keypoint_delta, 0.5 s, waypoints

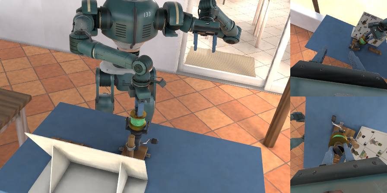R 36 731 986, 0 100 0, 30 0 -95, 31. L 305 535 1205, -4 70 -71, -100 1 7, 68. Base. Camera 970, 5 56 83, 100 -9 0

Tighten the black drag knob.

R501500500518500474481500531 L500500500 B500500500
